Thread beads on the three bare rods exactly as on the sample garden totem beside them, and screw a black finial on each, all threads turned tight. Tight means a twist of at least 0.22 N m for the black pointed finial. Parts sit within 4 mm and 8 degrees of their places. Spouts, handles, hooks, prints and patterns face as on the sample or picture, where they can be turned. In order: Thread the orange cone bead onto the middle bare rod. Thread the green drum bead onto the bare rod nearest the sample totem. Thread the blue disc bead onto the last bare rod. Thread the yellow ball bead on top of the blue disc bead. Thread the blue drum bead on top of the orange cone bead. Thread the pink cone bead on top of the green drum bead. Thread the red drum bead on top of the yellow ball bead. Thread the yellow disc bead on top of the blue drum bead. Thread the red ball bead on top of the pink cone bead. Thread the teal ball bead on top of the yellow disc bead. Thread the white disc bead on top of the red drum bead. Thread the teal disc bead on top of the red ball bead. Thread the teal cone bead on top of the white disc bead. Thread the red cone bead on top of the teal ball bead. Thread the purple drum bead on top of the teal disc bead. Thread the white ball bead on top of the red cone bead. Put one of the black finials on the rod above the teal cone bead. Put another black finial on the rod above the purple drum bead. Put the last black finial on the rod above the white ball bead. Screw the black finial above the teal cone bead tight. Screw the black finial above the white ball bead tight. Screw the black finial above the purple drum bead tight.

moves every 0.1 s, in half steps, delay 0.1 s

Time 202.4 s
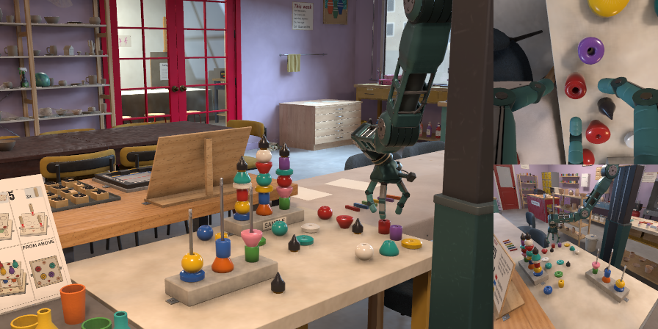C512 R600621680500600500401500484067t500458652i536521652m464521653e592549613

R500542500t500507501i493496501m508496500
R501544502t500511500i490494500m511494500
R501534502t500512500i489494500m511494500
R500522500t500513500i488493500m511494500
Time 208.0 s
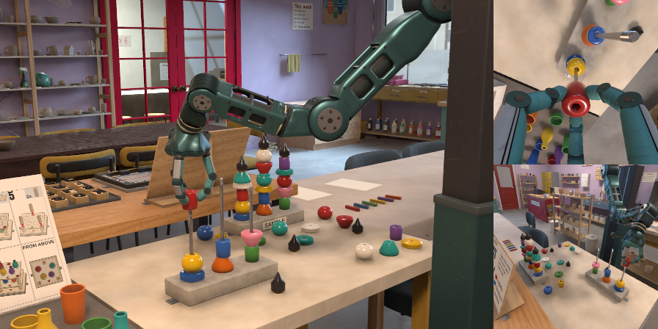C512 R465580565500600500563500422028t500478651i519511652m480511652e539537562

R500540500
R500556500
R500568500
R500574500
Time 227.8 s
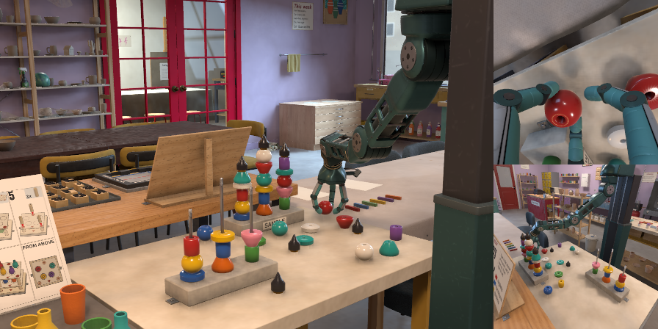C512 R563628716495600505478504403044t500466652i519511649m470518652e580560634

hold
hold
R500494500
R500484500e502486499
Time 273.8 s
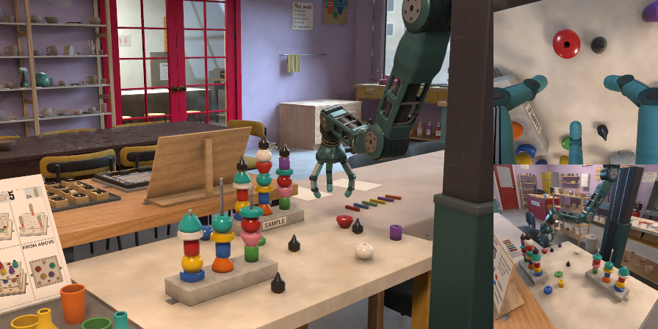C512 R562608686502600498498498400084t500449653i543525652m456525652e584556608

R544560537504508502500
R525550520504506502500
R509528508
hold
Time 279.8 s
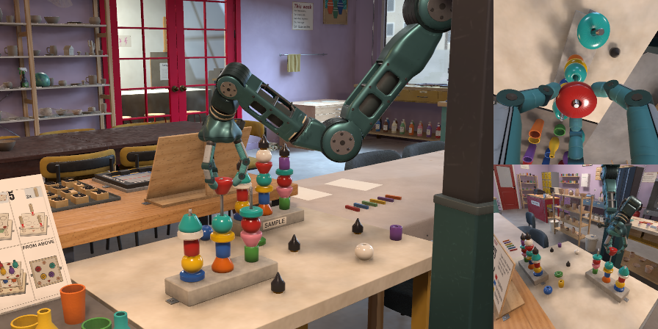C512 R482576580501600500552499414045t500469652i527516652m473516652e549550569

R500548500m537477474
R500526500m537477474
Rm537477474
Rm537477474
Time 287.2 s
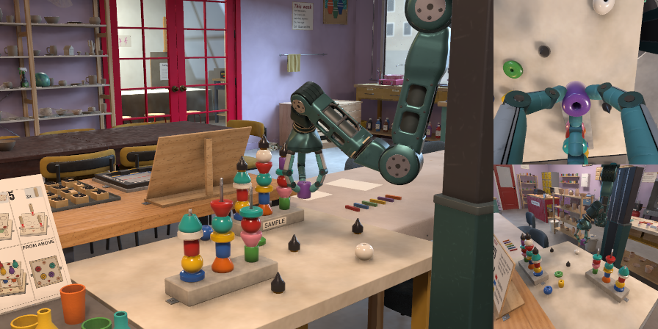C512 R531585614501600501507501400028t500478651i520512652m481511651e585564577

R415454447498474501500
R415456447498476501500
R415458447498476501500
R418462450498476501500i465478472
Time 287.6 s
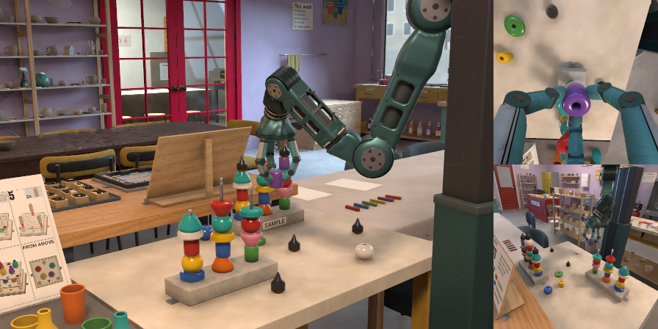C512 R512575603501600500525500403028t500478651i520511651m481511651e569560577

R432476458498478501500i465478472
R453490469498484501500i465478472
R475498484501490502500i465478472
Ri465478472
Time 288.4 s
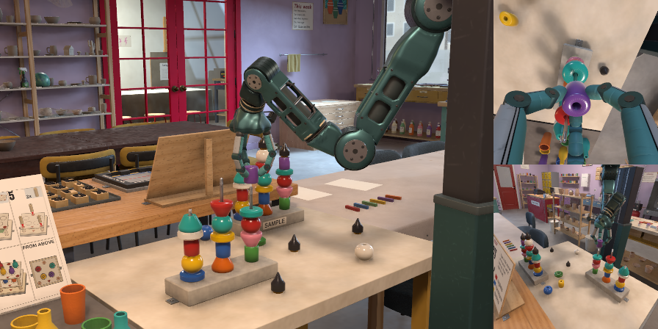C512 R499571594500600500539500408028t500478651i520511651m481511651e557555574

Ri465478472
R499508503i465478472m534481475
R499516503i465478472m534481475
R501522502i465478471m534481475
R500526500i465478471m534481475
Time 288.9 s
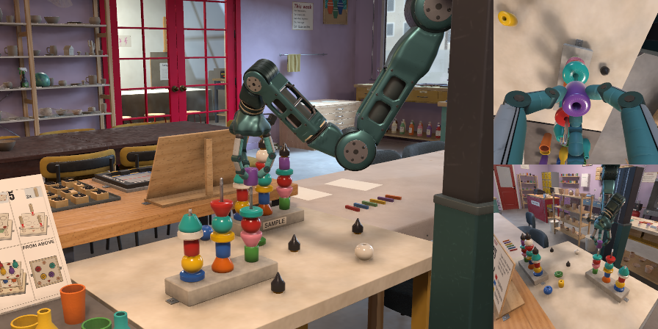C512 R499573594500600500539500408028t500478651i520511651m481511651e558555574

R500538500i465478471m534481475
R500550500i465478472m534481475
R500552500i465478472m534481475
R500546500i465477472m534481475
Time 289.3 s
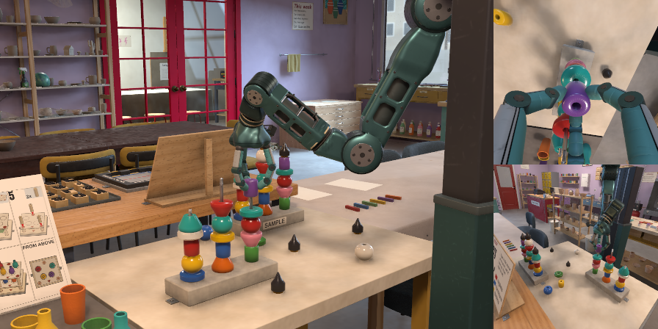C512 R499581595500600500539500408028t500478651i520511651m481511651e562557574

R500526500i465477472m534481475
R500508500i465477471m534481475
Ri465477471m534481475
Ri465477471m534481475
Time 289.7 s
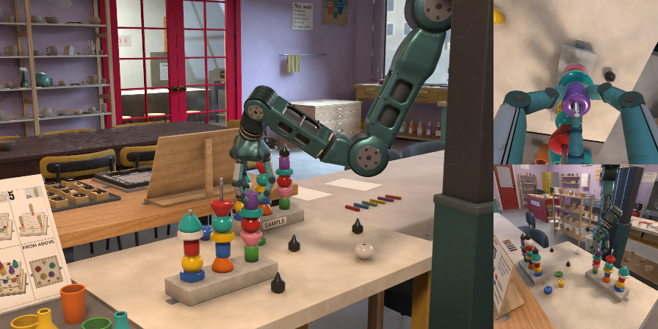C512 R499587595500600500539500408028t500478651i520511651m481511651e565558574

Rt500522489i472482481m527485483
Rt500508497i490493495m510494496
R501494502t500499500i500500501m500500501
R504484502500502500500t500499500i501500500m499500500
R510472506501508502500t500499499i501501499m499501499
R525458516502516503500t500498500i501501499m499501499
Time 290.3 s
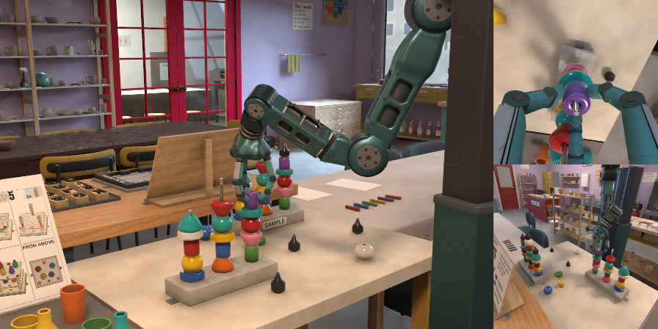C512 R499586595500600500539500408032t500476652i522513653m479512652e565558574

R544452528500524504500t500494500i505503500m496502499
R565466541500530504500t500488501i510506501m494504498
R584486554501534502500t500483501i514508501m495503497
R594506559502536499500t500482501i516509501m500500496
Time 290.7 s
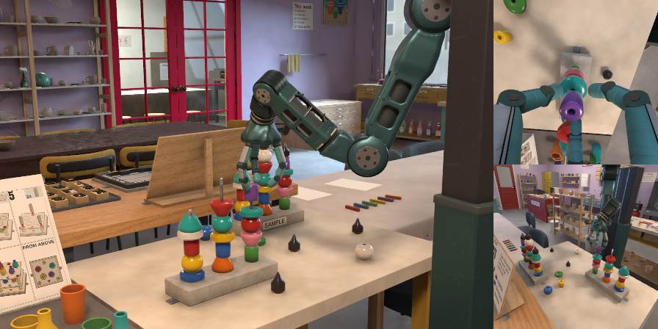C512 R506578599497600500524501403057t500470652i526515652m456526655e567559575

R598520566503536501500i512507500m515491497
R600536567502538499500t500493500m529483500
R596544567501542497500m540477503
R585548544498538497500m511494501
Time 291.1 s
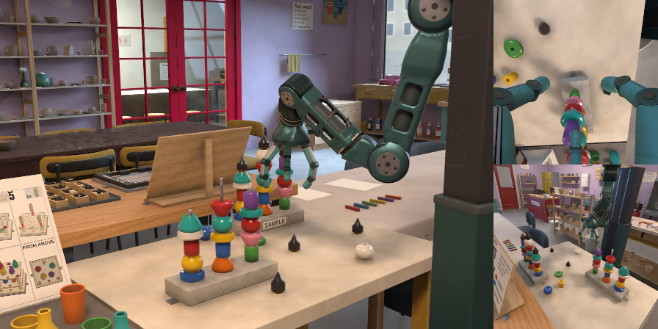C512 R526582609496600502501502400085t500452653i541524652m450529650e580563577

R581550525501536497500m500500502
R581550516501534497500
R582552515501534497500
R584556519498534497500m498501501
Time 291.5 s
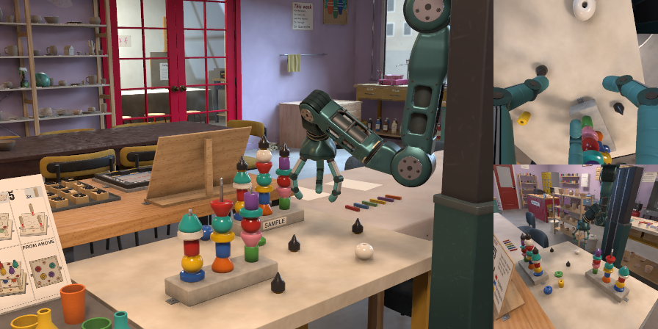C512 R544592617498600501474501403079t500451653i542524652m459523652e593565574

R584560521498534497500
R580562519499536498500
R574564513499536498500
R567568508499534498500
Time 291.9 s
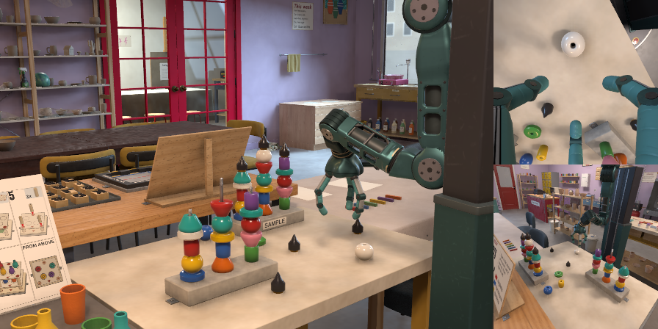C512 R562605621499600500450499413081t500451653i542524652m457525653e604565567

R557570507501530497500
R540562505502524499500
R521548504502516499500
R507526500502508499500
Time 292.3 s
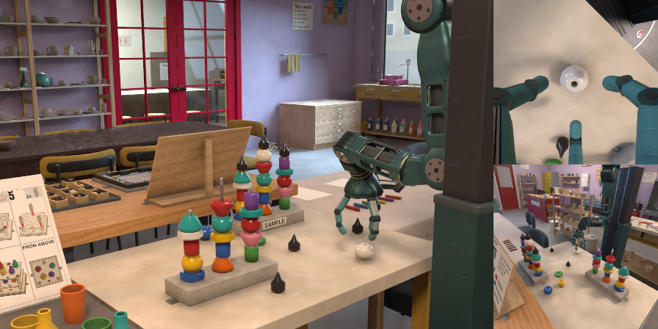C512 R574619623500600499432500427081t500451653i542524652m457525653e607564562

R502508499
hold
hold
R500518500t500503500i498499500m502499500
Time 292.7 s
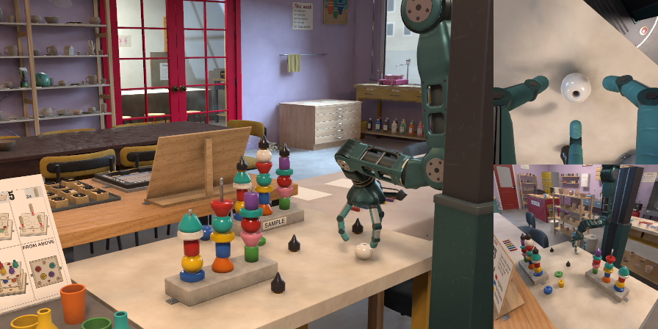C512 R575623623500600500430500429081t500451653i542524652m457525653e607564561

R501538502t500508500i493496500m507496500
R500542500t500512500i490494500m510494500
R500532500t500512500i490494500m511494500
R500520500t500512500i490494500m511494500
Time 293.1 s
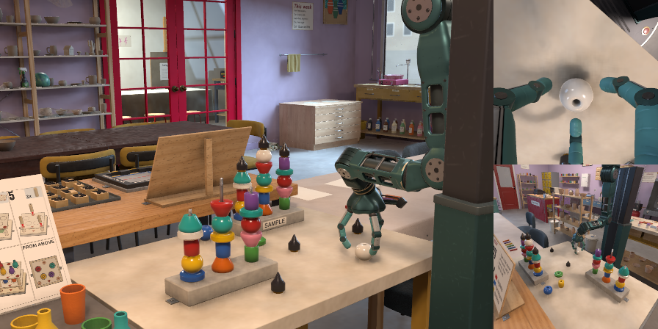C512 R575629623500600500430500429068t500458653i537521652m463522653e607564562

R500512500t500512500i490494500m511494500
Rt500512500i490494500m511494500
R500500500t500501500i494496500m501499500
R500498500t500512494i485491493m516491492
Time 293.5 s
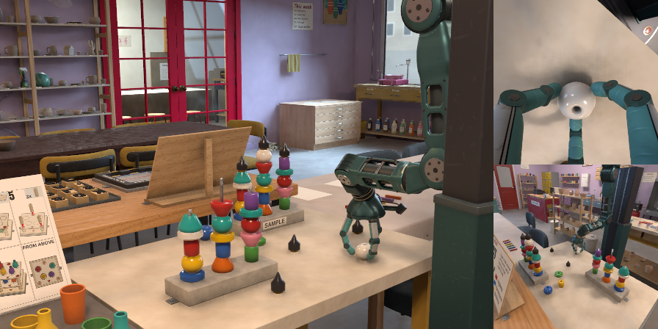C512 R575632623500600500430500429045t500471653i527516653m472516654e606564562

R498492501500498500500t500524487i471483482m531482481
R493476500500494500500t500526487i469482481m533481480
R485456497500486500500t500525488i469482481m533481480
R469436495500478500500t500527486i465480477m536479477
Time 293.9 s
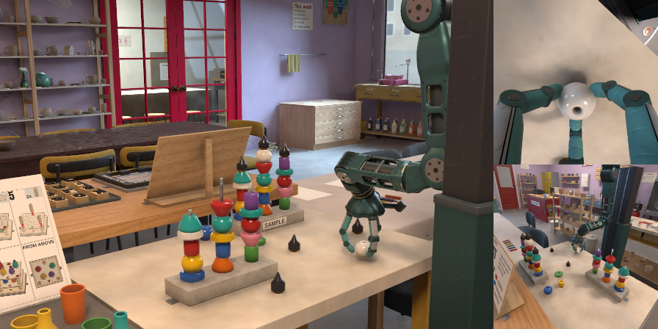C512 R574630623500600500431500428042t500473652i526515652m473515652e607564562

R454422492500472500500t500530484i462478474m539477473
R440420493498468501500
R432424493498468501500
R423430494500468500500
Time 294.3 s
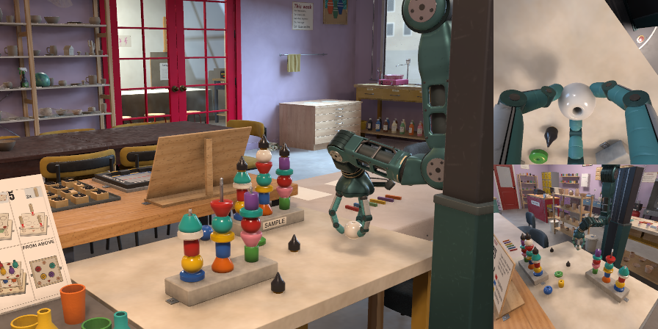C512 R565614621500600500446500416041t500473651i525515652m474515652e606564564

R419436491500468500500
R416440490498468501500
R414444491498468501500
R413446490500468500500
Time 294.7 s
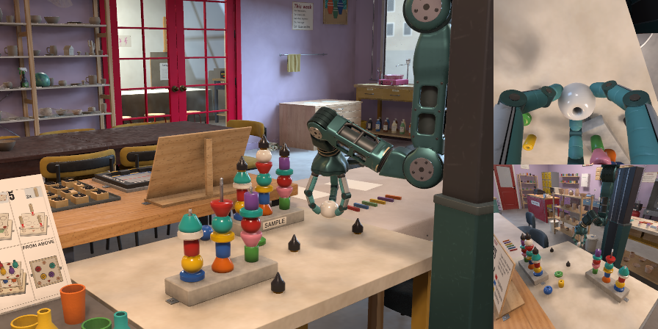C512 R548600619500600500468500405041t500473651i525515652m474515652e597565572

R412448488500470500500
R412448483498470501500
R414448478498470501500
R415448472498470501500
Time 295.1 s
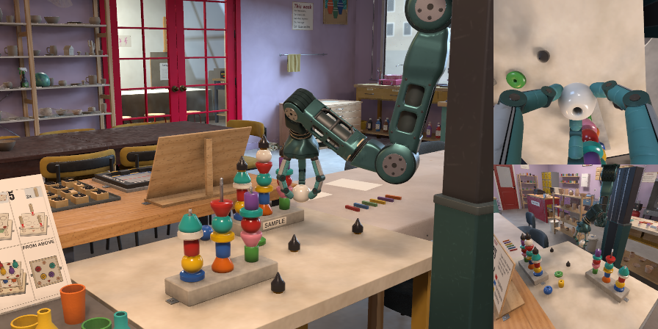C512 R529589616501600500491500400041t500473651i525515652m474515652e581563578

R418450466500470500500
R420450461500470500500
R421450455498470501500
R426452448499472503500i462479473m539478473
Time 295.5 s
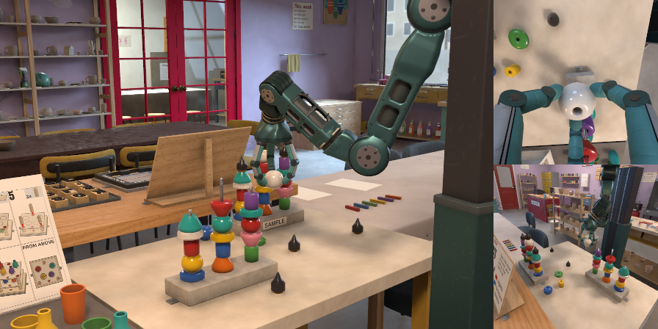C512 R511578609501600500513500401041t500473651i525515652m474515652e566558579

R430454441499472503500
R433456435500474500500
R435460431500476500500
R436466428498476501500i462479474
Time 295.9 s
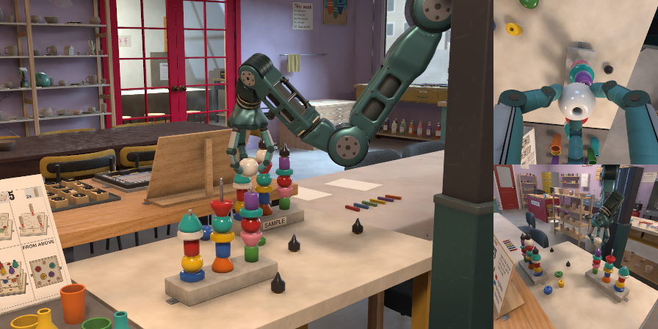C512 R496568596501600500534500406041t500473651i525515652m474515652e553552575

R440472431498480501500i462480474
R455488445i462480473m539478473
R474504462i462480473m539478473
R489508481t500529485i462480474
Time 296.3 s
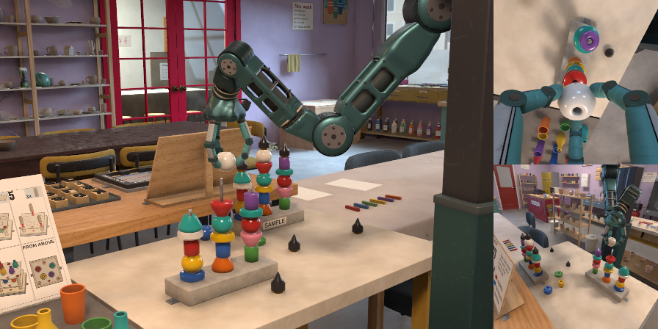C512 R484563582501600500546500411041t500473651i525515652m474515652e543546569

Ri462480474m539478473
Ri462480474m539478473
Ri462480474
Ri462480474
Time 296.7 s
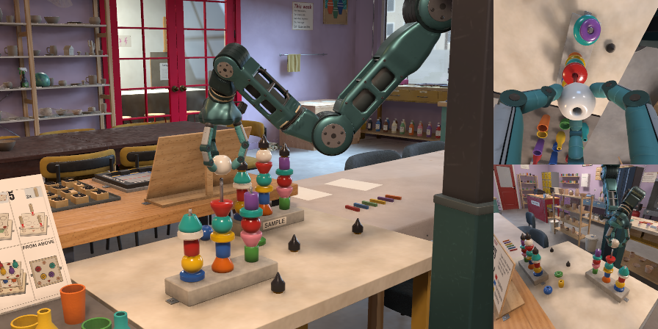C512 R482564580500600500546500411041t500473651i525515652m474515652e543545568

R499508503i462480474
R499516505i462480473m539478473
R500520504i462480473m539478473
R501524502i462480473m539478473
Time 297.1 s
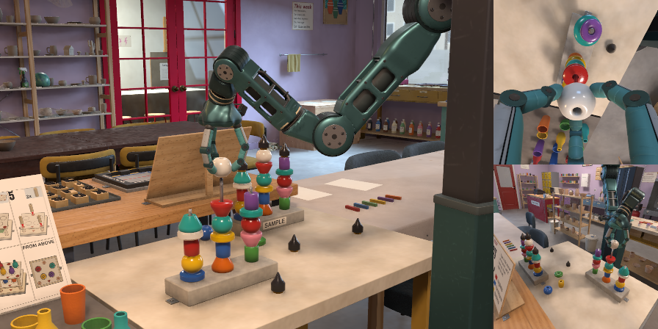C512 R482566580500600500546500411041t500473651i525515652m474515652e544546568

R500538500i462480473m539478473
R500552500i462480473m540478473
R500556500i462480473m540478473
R500548500i461480473m540478473
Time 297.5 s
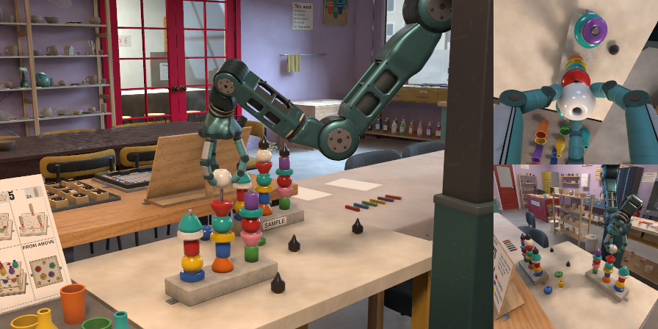C512 R482574580500600500546500411041t500473651i525515652m474515652e547548568

R500526500i461480473m540478473
R502508499i461480473m540478473
Ri461480473m540478473
Ri461480473m540478473
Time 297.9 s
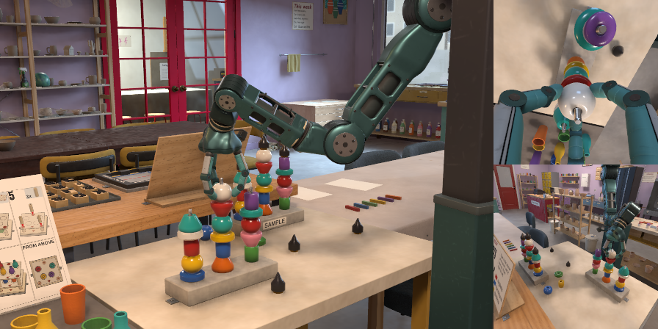C512 R482580580500600500546500411041t500473651i525515652m474515652e550550568

Rt500523490i469484482m532483482
Rt500508497i488494496m512494496
R500494500t500499500i500500501m500500501
R500482500500498500500t500499500i501500500m499501500
R501466497501496502500t500499500i501501500m499501500
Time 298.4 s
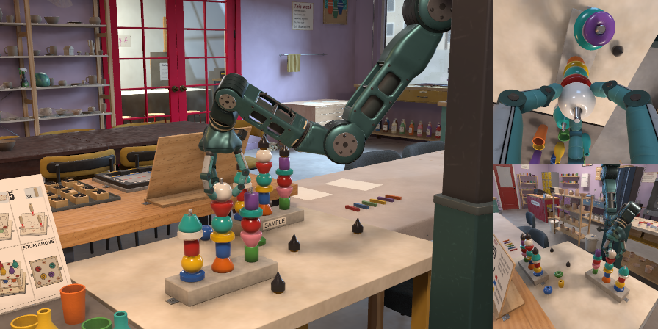C512 R482580580500600500546500411045t500471652i527516653m472516653e550550568

R506440490499492503500t500498500i501501499m499501499
R516426479500490504500t500494500i504502499m496502499
R541450463500490504500t500489500i508504500m493504500
R566492451500492504500t500491500i507504500
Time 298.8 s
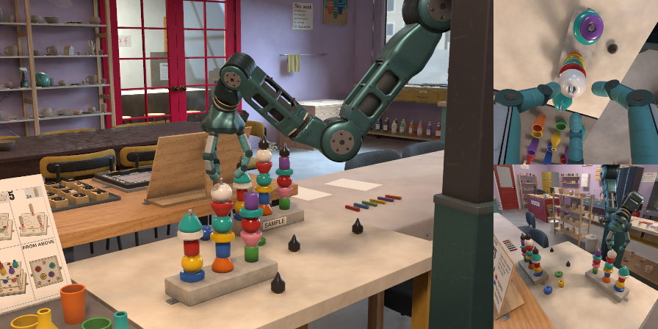C512 R484567577497600500551502414052t500467652i529517652m469518652e548549567

R577534449500494504500
R574562456499498503500m499501500
R566580467499504503500
R558588476498510501500
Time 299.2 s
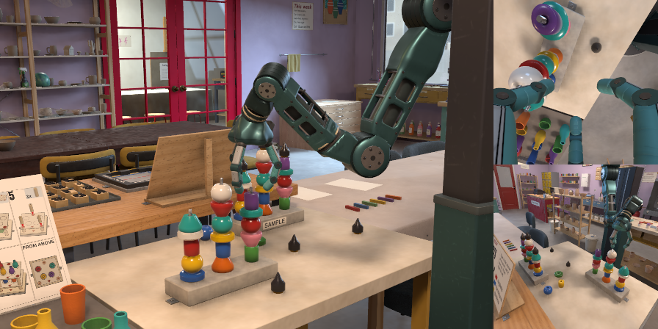C512 R500576567494600500553503415065t500460652i535520652m465520653e562557564

R550594487499514498500
R542598497499518498500
R534602508499522498500
R527602515500524496500
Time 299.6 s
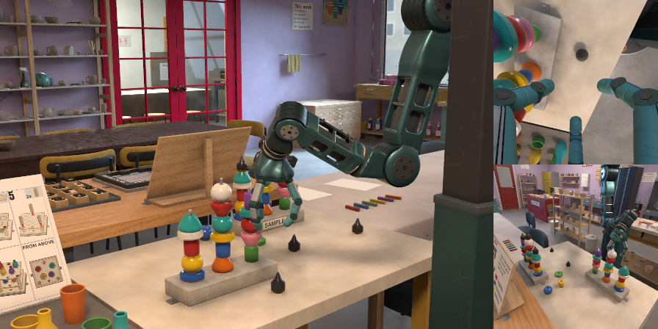C512 R510596565494600500543503410065t500459652i535520652m465520653e579563566

R522600518500522496500
R517598518499520494500
R510580513499514494500
R503556510500508496500
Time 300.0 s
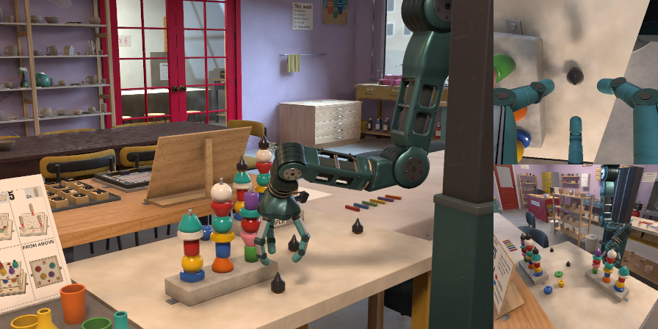C512 R515618569499600500528501404065t500459652i535520652m465520653e584564568

R500528504
R499508503
R500500500
hold
R500502500t500502501i498499501m503498500
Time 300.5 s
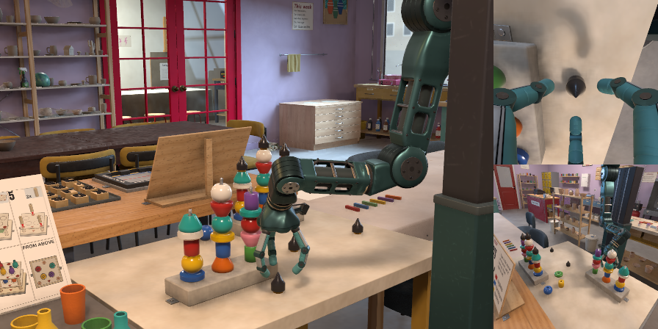C512 R515623569500600500526500404065t500459652i535520652m465520653e584564568

R497522499t500507501i493496501m508496500
R497542499t500511500i490494500m511494500
R499546498t500513500i489493500m511494500
R500538500t500513500i488493500m511494500
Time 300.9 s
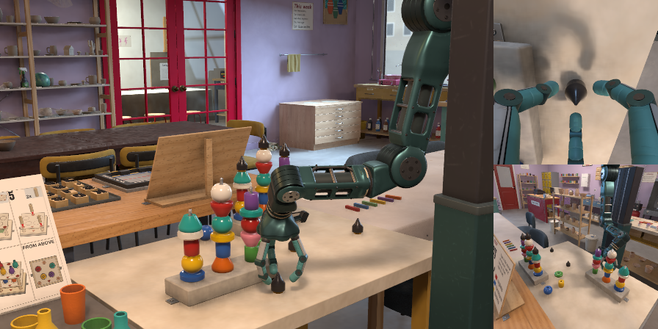C512 R515629569500600500526500404048t500468653i528516653m472516653e583564568

R500526500t500512500i489494500m511494500
R500514500t500512500i489493500m511494500
Rt500508496i489494494m511494494
Rt500519488i474485482m525485482
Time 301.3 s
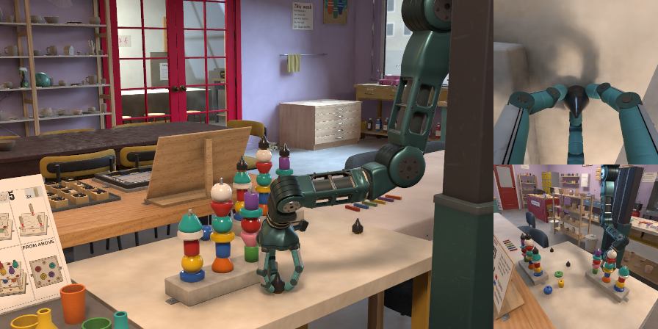C512 R514633569500600500526501404029t500478654i520512655m480511654e582563568

R503502501499500498500t500529480i463479469m537479469
R500492500t500530481i463479470
R499470498500492500500t500529482
R501448495500482500500t500528483
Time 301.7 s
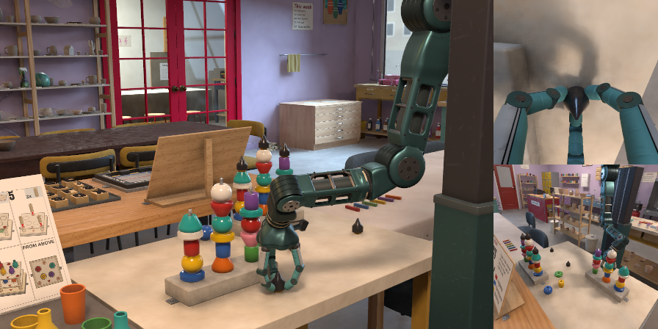C512 R514632569500600500527500404026t500479651i519511652m481511652e582564568

R500422491500474500500
R494402490500466500500
R488394486500462500500
R479394484500462500500
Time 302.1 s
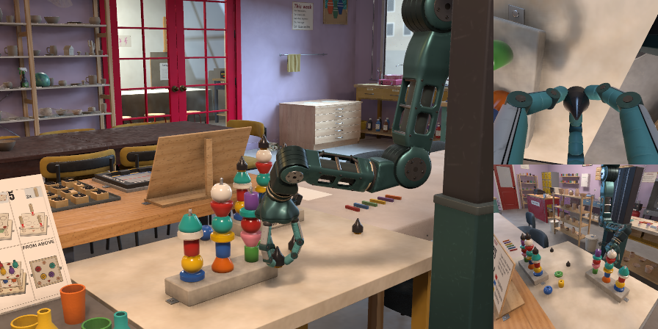C512 R514615567500600500547500412026t500479651i519511652m481511652e585564568

R468396481499462498500
R460400482499462498500
R447406480500462500500
R435416479500462500500
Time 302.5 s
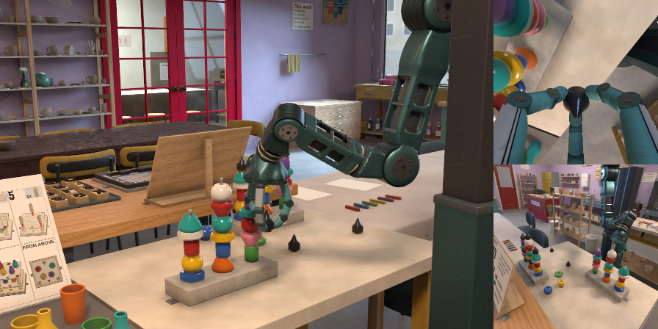C512 R506592563500600500570500428026t500479651i519511652m481511652e578563566

R424424484500462500500
R414434491500462500500
R406448501500462500500
R400464511500462500500
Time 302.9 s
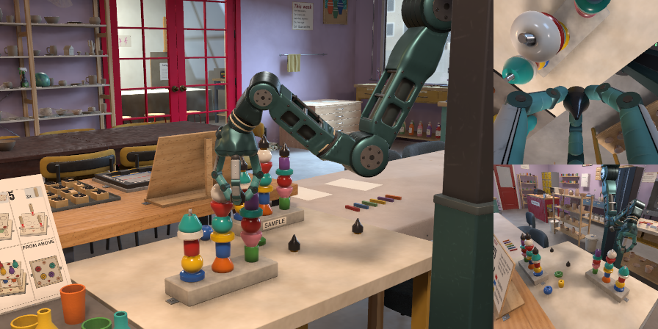C512 R489577560500600500587500451026t500479651i519511652m481511652e561556563

R398482519498464501500
R403500523498466501500
R430520519499472503500
R461530513499482503500
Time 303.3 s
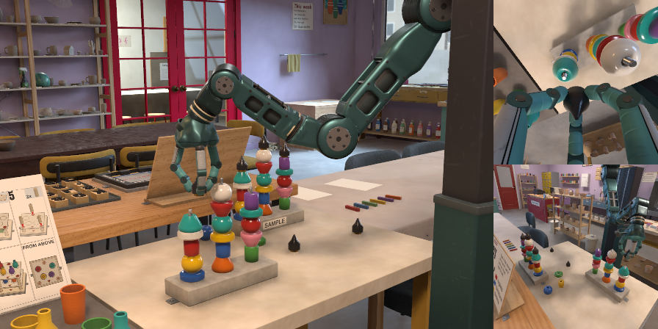C512 R468574564501600500597499476026t500479651i519511652m481511652e545547565

R485524506499492503500
hold
hold
R500500500500500500500
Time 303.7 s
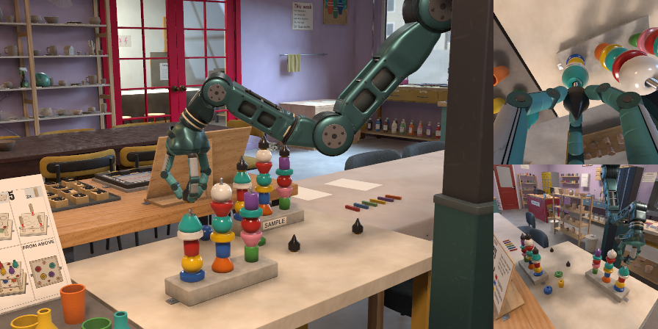C512 R465578565500600500598500481026t500479651i519511652m481511652e543545567

R500500500
R500502500
R501508502
R502514503
